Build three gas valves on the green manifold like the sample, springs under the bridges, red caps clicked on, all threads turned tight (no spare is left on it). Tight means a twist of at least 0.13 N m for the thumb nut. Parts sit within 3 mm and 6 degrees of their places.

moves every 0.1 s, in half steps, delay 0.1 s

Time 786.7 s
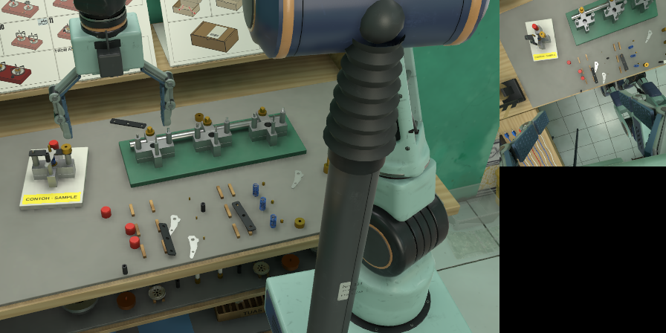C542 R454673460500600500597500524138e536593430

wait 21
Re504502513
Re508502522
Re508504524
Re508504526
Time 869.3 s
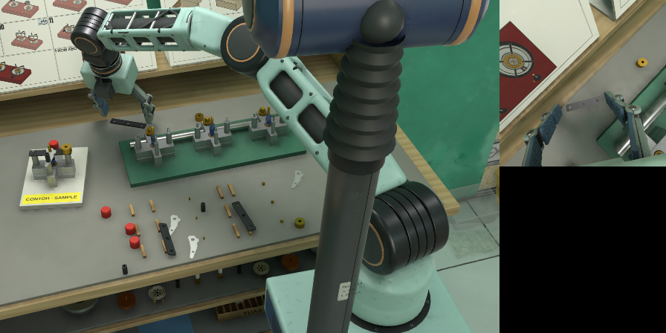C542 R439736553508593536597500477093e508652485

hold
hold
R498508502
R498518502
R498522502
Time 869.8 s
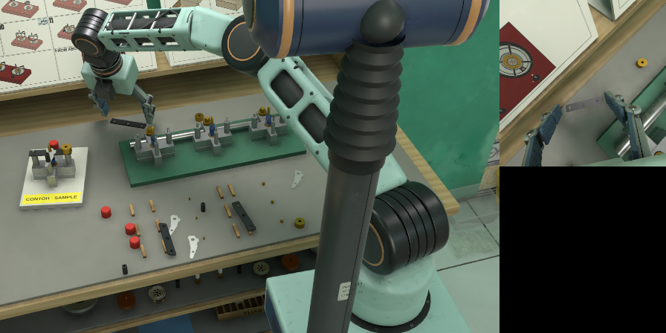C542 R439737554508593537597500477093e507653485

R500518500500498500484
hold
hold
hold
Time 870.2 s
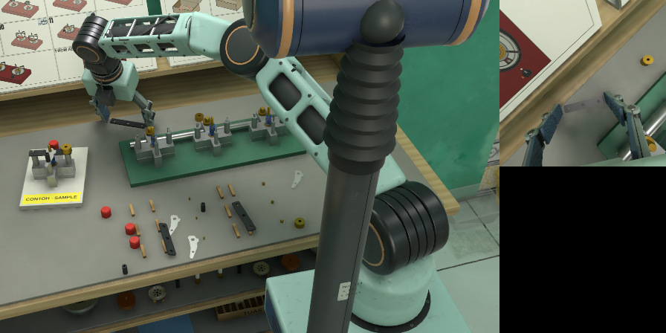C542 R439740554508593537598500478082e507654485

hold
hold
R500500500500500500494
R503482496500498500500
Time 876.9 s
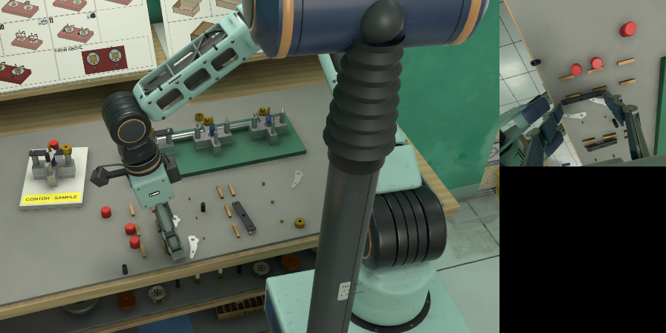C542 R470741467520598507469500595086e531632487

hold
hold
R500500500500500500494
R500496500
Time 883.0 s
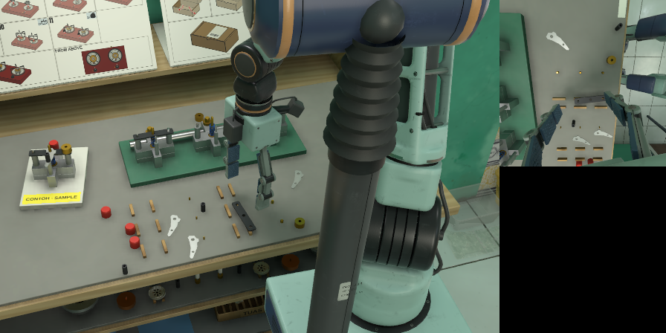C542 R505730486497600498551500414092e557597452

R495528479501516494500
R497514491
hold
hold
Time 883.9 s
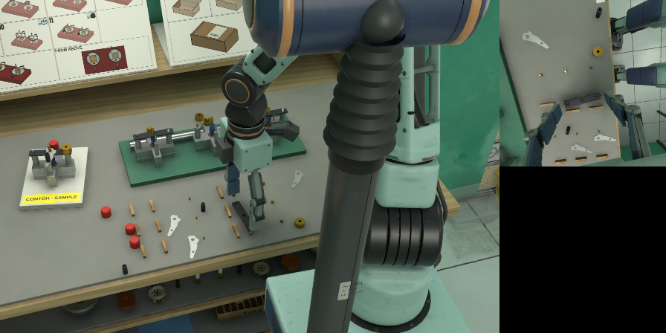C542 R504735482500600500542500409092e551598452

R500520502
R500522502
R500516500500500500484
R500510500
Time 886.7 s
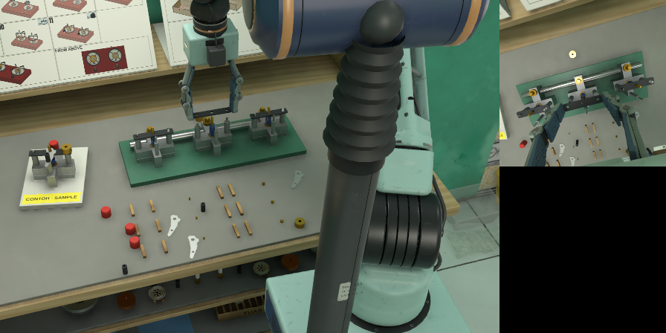C542 R487717533500600500595500530081e556623484

hold
hold
hold
R500504498
R500508498500498500500
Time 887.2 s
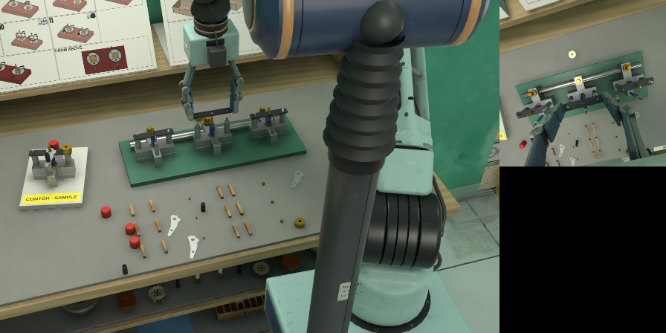C542 R487717533500600500595500530081e556623484

R500510500
R500512500
R500518500
R500524500
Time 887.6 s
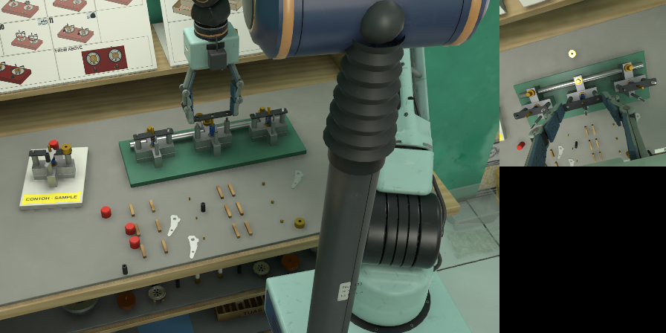C542 R487720533500600500595500531081e556624485

R500522500
R500514498
R498506500
R500502500
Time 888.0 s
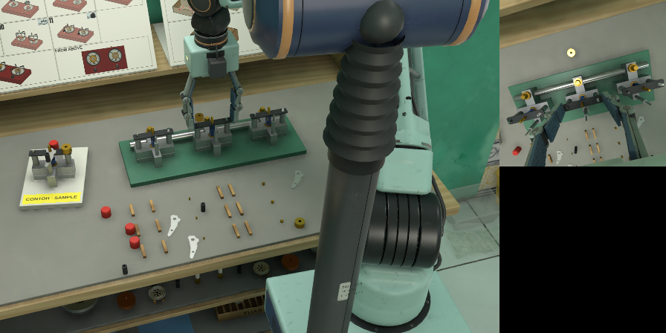C542 R487724533500600500595500531081e555625486

hold
hold
R500500500500500500510
R500500500500500500507
hold
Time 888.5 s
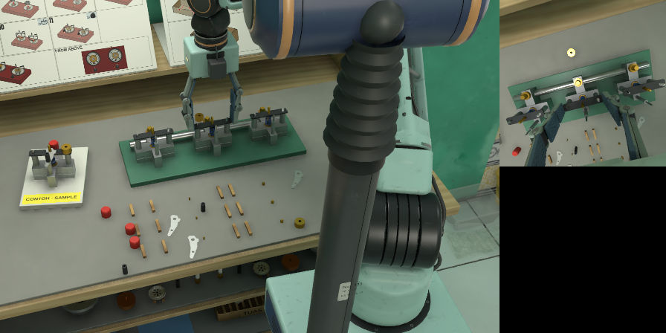C542 R487724533500600500595500531085e555625486

hold
R500488500
R500468500
R492448488500500500460e504482487
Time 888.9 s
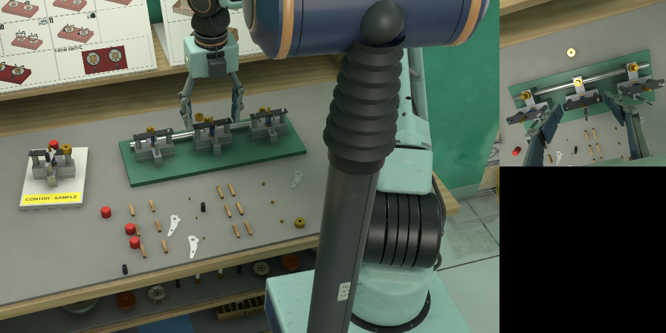C542 R487722533500600500595500531088e555624485

R481434468500500500460
R469440446500500500460
R458464428500500500460
R451490421498500500473
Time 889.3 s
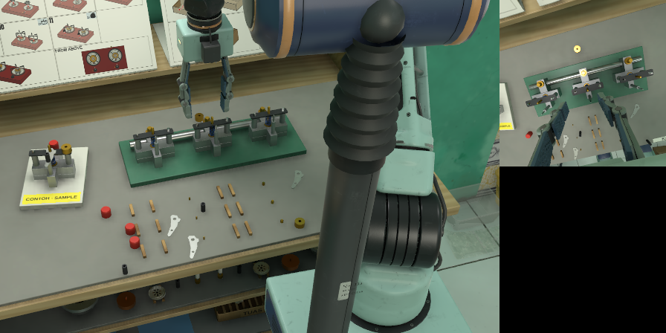C542 R482709524500600501595500531050e554616479

R448506414
R448516414e472490487
R449522416e471494491
R453530421e467498492
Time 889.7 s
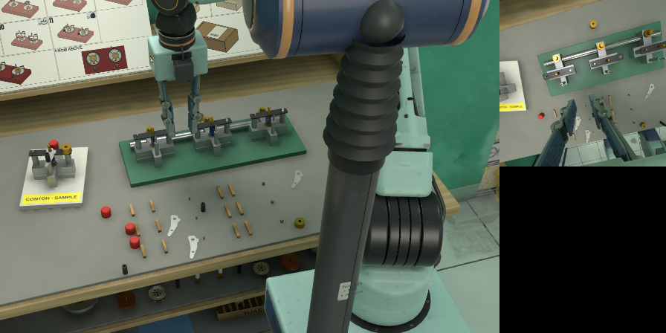C542 R471711506500600500595500531030e547614475

R453534421e463500494
R453538421e458504495
R453542421e454508496
R456548426e452514498
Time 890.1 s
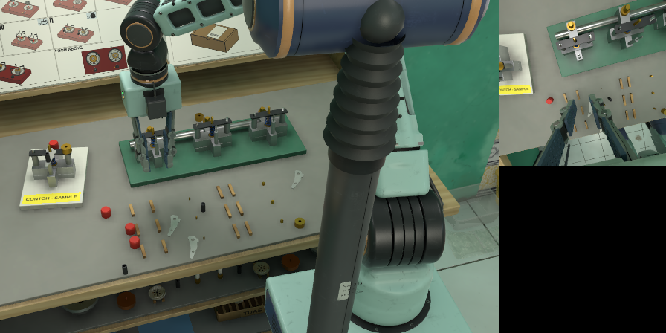C542 R462718490500600500595500531030e540614474

R457552430e449516499
R465552441e453518502
R476548459500502500500e463520504
R489536480
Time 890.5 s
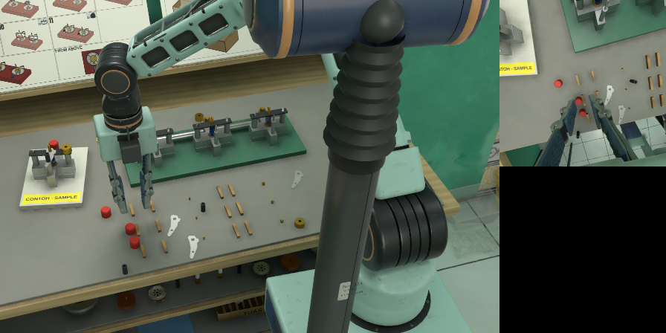C542 R452731474501600500595500531030e527618474

R495520493500500502500
hold
R500502500
R500500500
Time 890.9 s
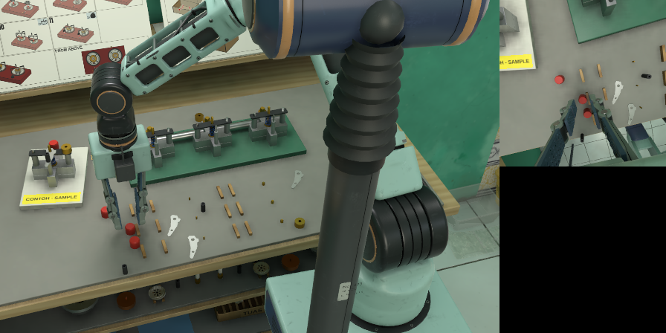C542 R451735472500600500595500530030e526620474

hold
hold
R500508500
R500516500
R500518500
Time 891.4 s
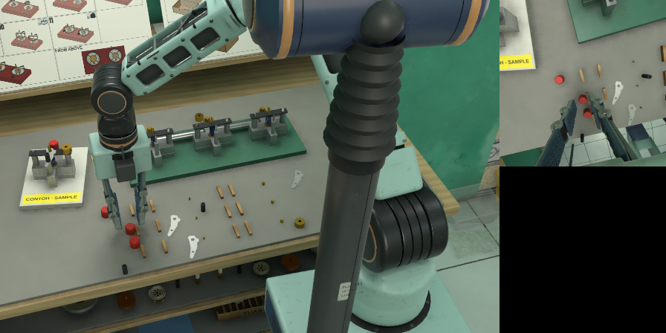C542 R451736473500600500595500530030e525620475

R498516500
R500510500
R500504502
hold
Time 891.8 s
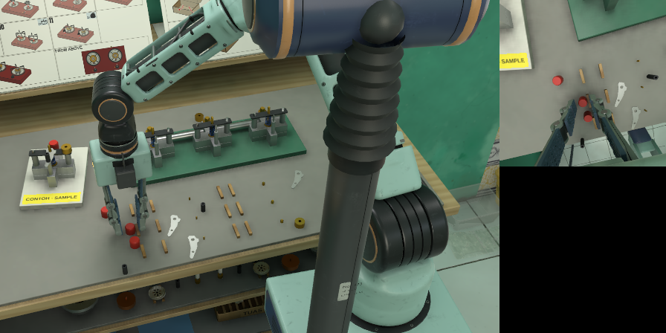C542 R451739472500600500595500530030e524621475

R500500500500500500482
hold
hold
hold
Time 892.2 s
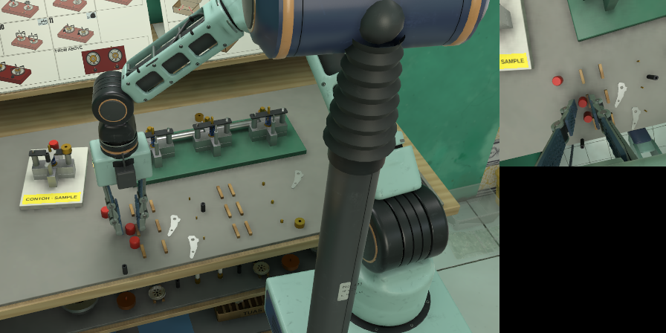C542 R451739472500600500595500530020e524621475

hold
hold
R500496502500500500493
R500480502500500500504
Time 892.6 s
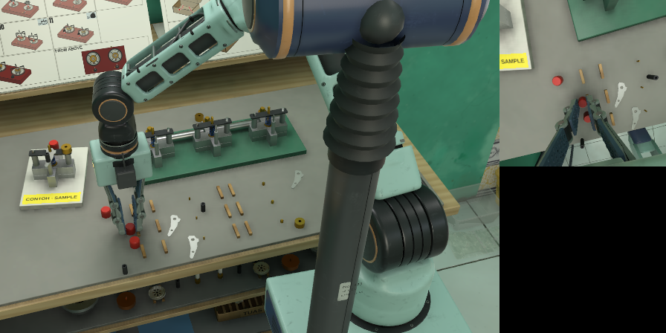C542 R451738472500600500595500530018e524621475

R501462508
R504442527
R502432549e530488503
R504436570e528498513
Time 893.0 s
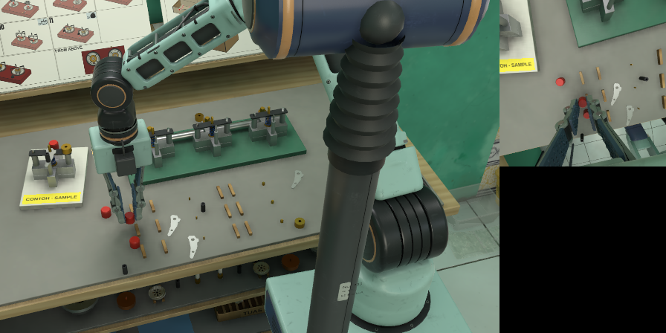C542 R451731475500600500595500530018e528618473

R504448582e522506516
R503458588e515512517
R505466590e509518518
R506472594e505522521
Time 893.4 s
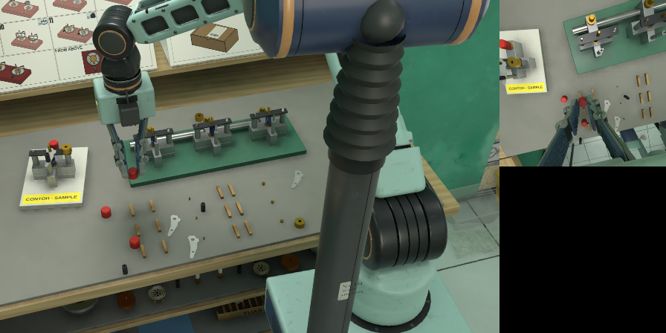C542 R452717495500600499595500530018e533620478

R506478596e498526524
R506486596e494530525
R506494598e490538525
R506510594e483544526
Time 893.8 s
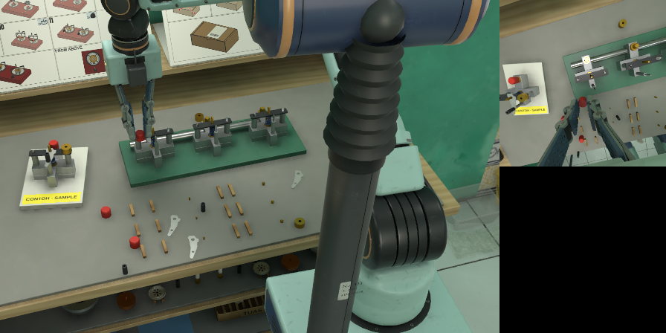C542 R453713516500600499595500530018e532627484

R506524586e481548525
R503534563
R502540535
R500530512
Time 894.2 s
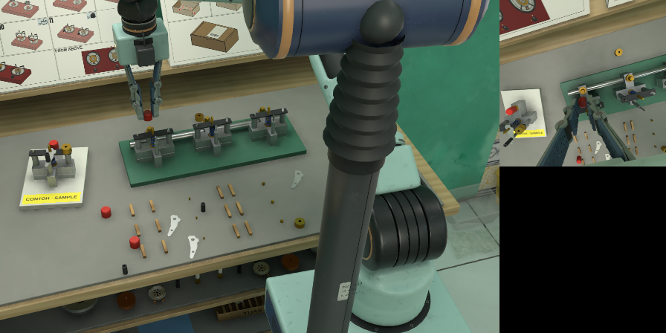C542 R455718533500600499595500530018e529637488

R500518502
R500510500
hold
R498500500
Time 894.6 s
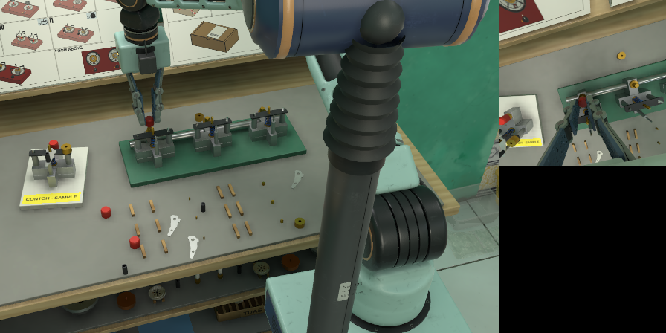C542 R455722533500600500595500530018e528637489

hold
hold
hold
R500506498
R500510498
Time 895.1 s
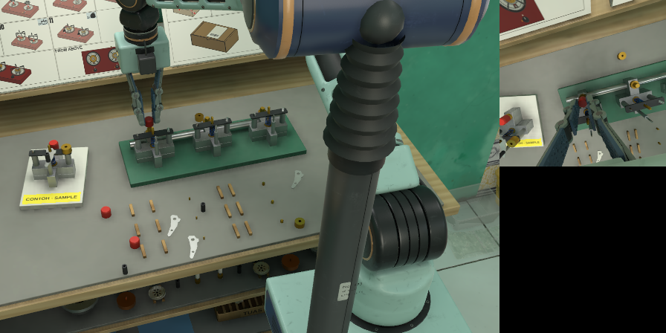C542 R454722533500600500595500530018e528638489

R500512500
R500514500
R500514498
R500512498
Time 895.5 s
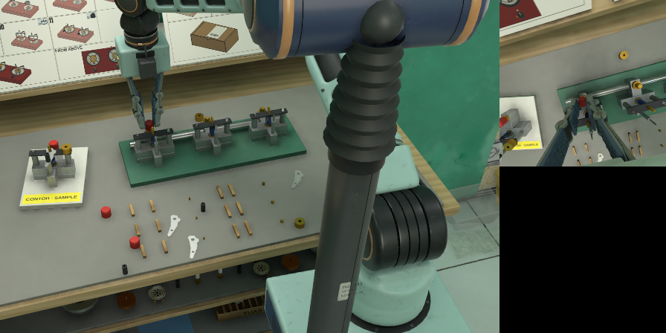C542 R454725533500600500595500530018e528638489

R502508500
hold
hold
R500502500500500500510
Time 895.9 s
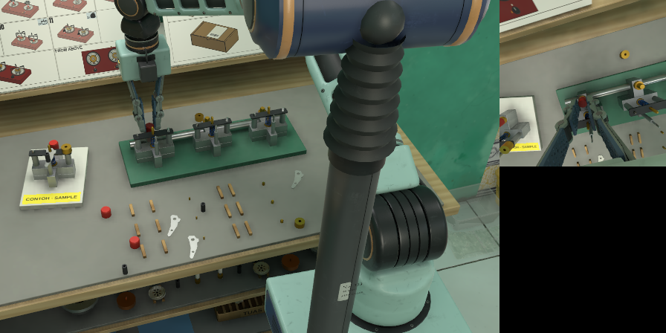C542 R455726533500600500595500530018e528638489

R500502500500500500509
hold
hold
R500494502
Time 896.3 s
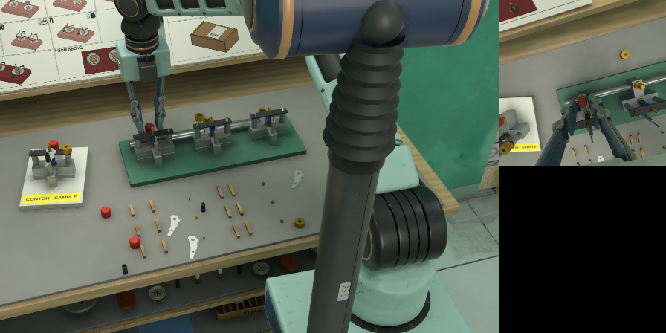C542 R455726533500600500595500530027e529639489

R500486502
R500484500500500500473
hold
R500498500
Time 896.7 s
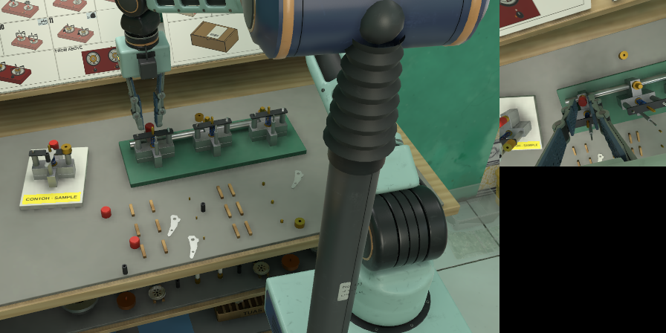C542 R455724533500600500595500530016e529638489

hold
hold
hold
R500508500
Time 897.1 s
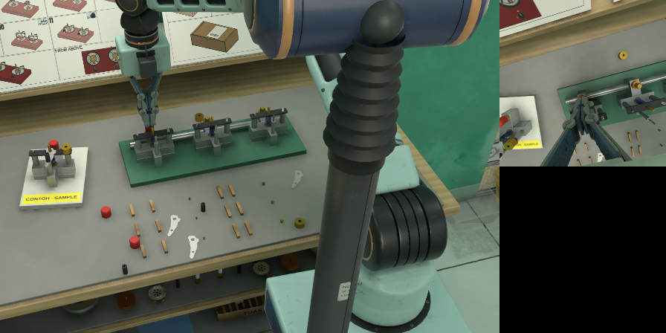C542 R455724533500600500595500530000e528638489

R500520500
R500532500
R500542500
R500550500e500522512
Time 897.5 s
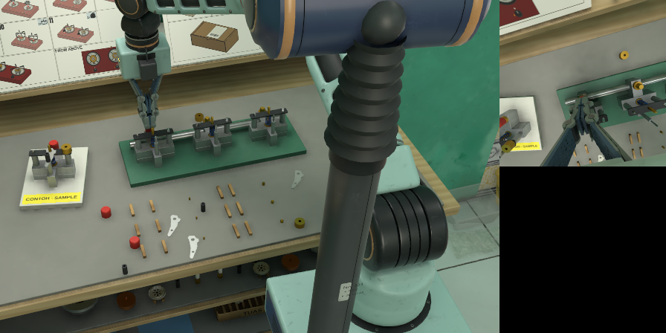C542 R455725533499600501595500530000e528638489

Re502524513
R500540500
R500524500
R500510500
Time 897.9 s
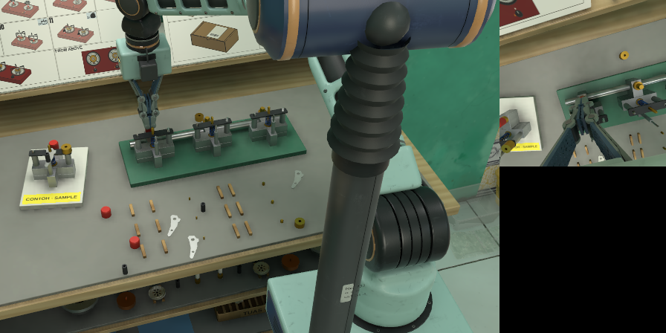C542 R455725533499600501595500530000e529639490

R500496500
R500490500500500500521
R500490500500500500500
hold
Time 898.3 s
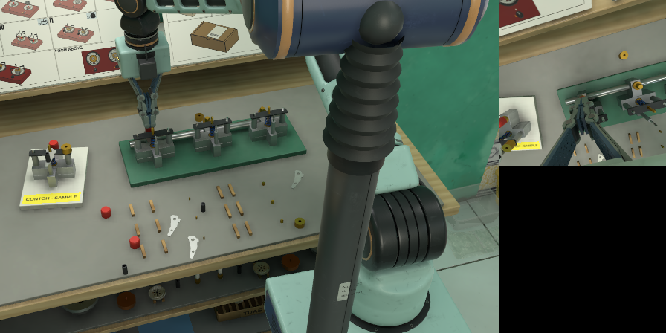C542 R455724533500600500595500530003e529638489

hold
hold
hold
R500506500
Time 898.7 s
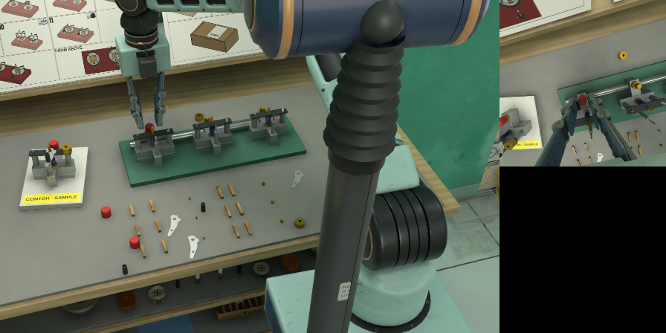C542 R455724533500600500595500530027e529638489

R500518500
R500522500500500500485
hold
hold
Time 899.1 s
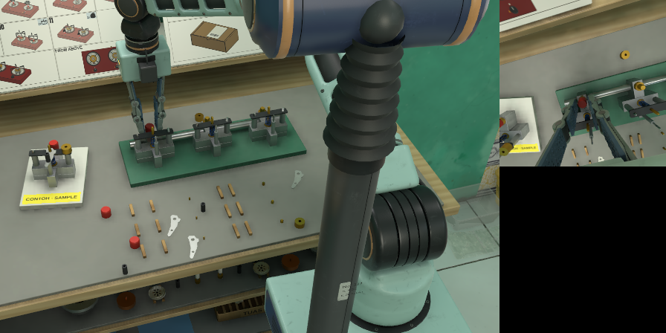C542 R454727533500600500595500530019e528639490

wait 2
R500500500500500500493
R500498500500500500504
R500496500
R500494500
hold
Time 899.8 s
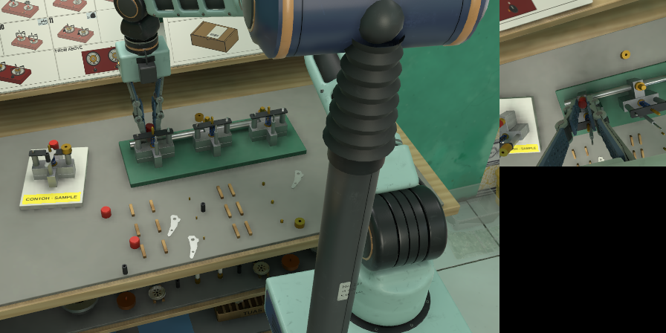C542 R454727533500600500595500530018e528639490

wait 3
R500494500500500500510
R500494500500500500509
hold
hold
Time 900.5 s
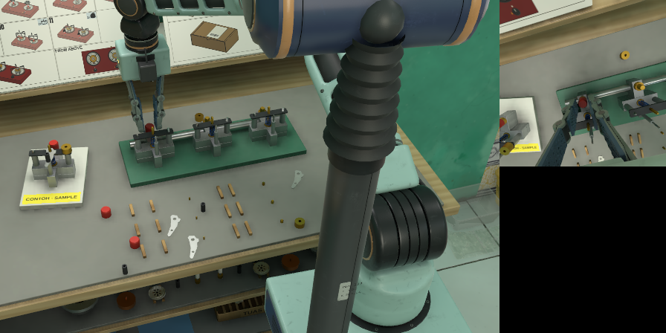C542 R454726533500600500595500530028e528639489

R500492498
R500470498
R494448485500500500503
R487436459
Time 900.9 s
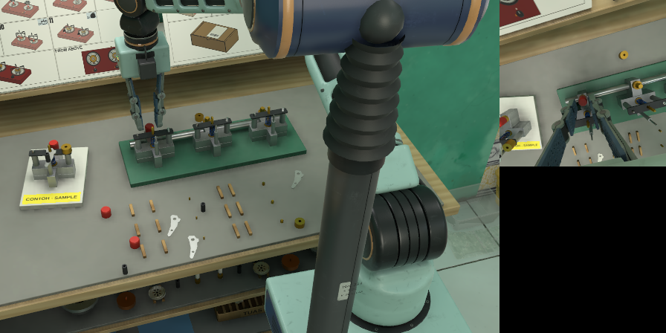C542 R454722533500600500595500530027e528636488

R479448434e504460476
R474478414e502468478
R469508407e495474479
R467524405e487480482
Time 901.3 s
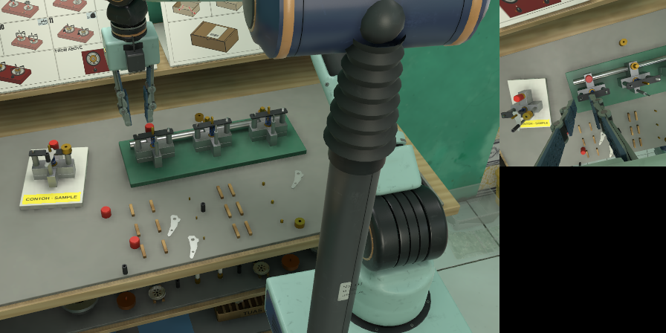C542 R449714517500600500595500530030e528628483

R469534409e485488483
R470542412e480496486
R472550414
R473552418
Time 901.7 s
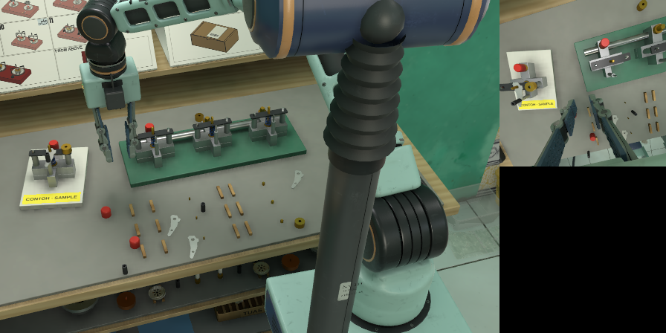C542 R442722497500600500595500530030e523626479

R477552431
R484548451
R493536472
R497518491
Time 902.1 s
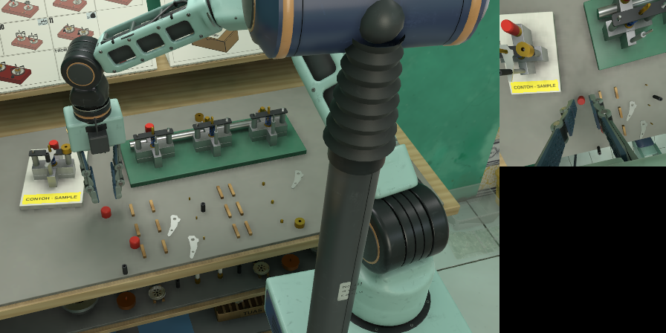C542 R438733484501600500595499530030e518628477

R498506500
hold
R500500500
hold
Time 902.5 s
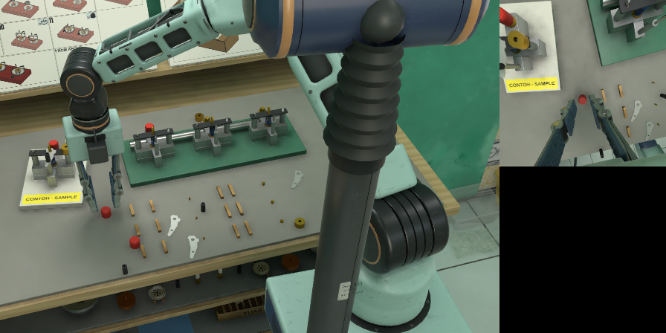C542 R438735483500600500595500530030e517629478

hold
R498510500
R498522500
R500524500e496514510
R502518500
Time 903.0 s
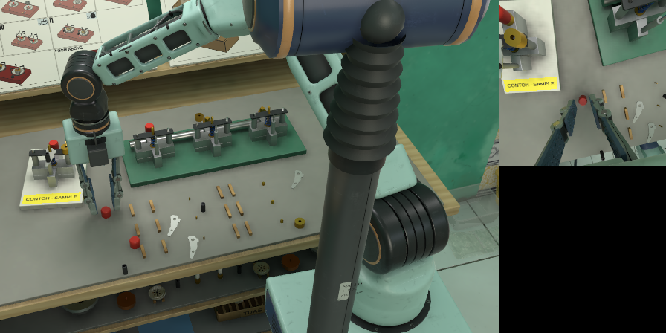C542 R437737483500600500595500530030e516630479

R502510500
R500504500
hold
R500500500500500500482
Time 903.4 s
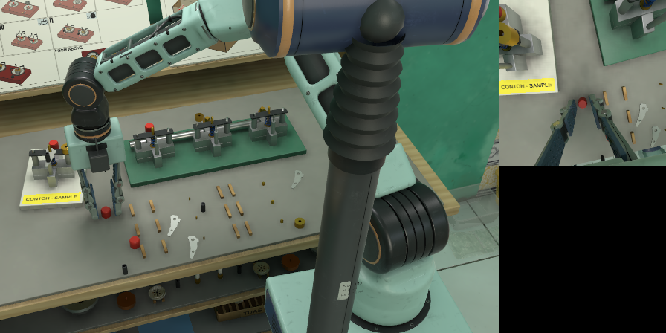C542 R438739483500600500595500530030e516631479

hold
hold
hold
hold
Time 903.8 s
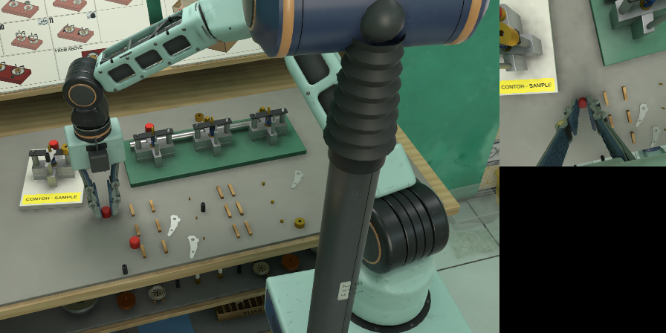C542 R438739483500600500595500530018e516631479

hold
R500496502500500500493
R501480504500500500504
R508460512
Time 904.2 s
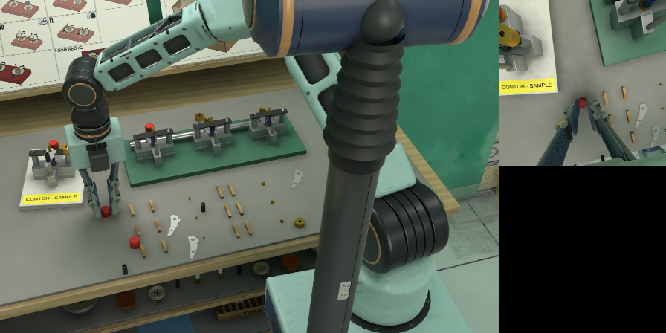C542 R438738484500600500595500530018e517630479

R525444531
R542438552
R552442566e557478510
R555450570e557484512
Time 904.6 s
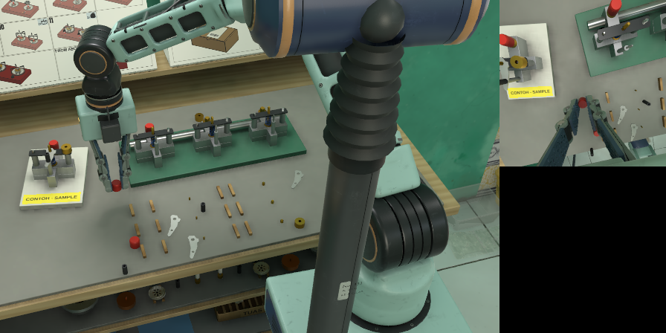C542 R446725494500600500595500530018e527624479

R557456573e552486507
R557460573e548490506
R558464575
R558468577
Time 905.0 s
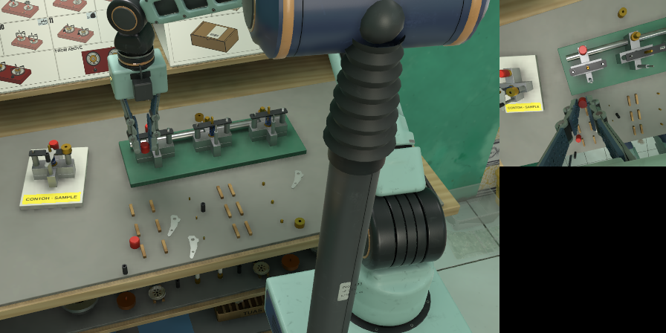C542 R459716510500600500595500530018e538622481

R560474577
R562480578
R562488579e536512516
R563496582e535520520
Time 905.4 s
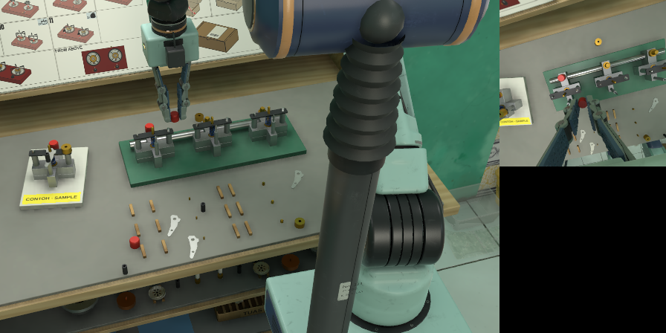C542 R473711527500600500595500530018e546623484

R560518577
R551536568
R535550545502500500500
R519552521
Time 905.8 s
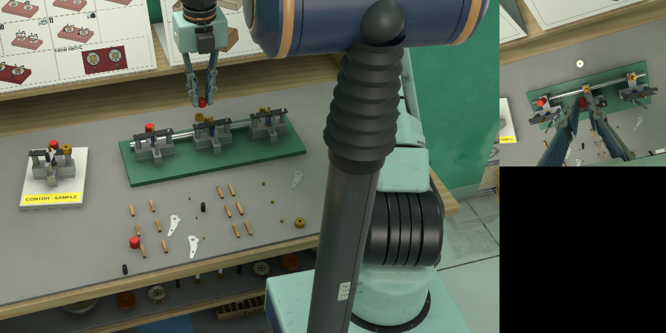C542 R483716541500600499595500530018e550628487

R505536507
R500520502
hold
R500502500
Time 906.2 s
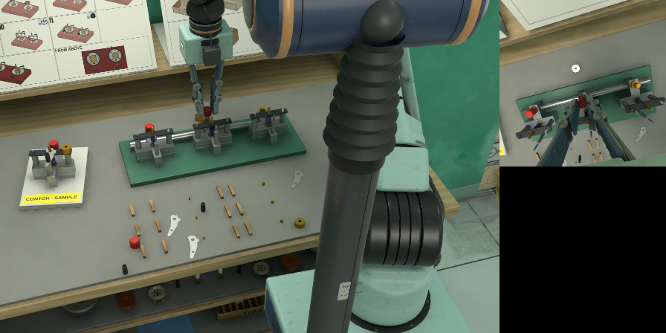C542 R484723543500600500595500530018e551631490

R500502500
hold
hold
hold
R500504500
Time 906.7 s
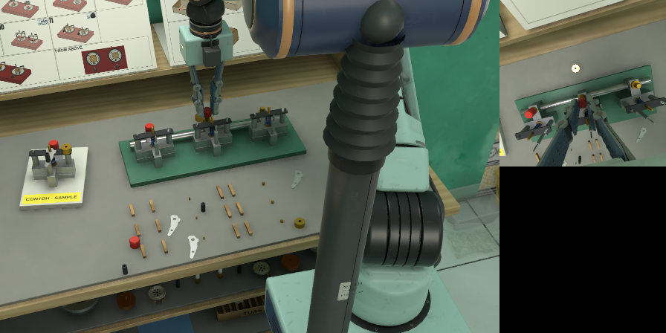C542 R484723543500600500595500530018e551631490

R500508500
R500512500
R500514500
R500514500
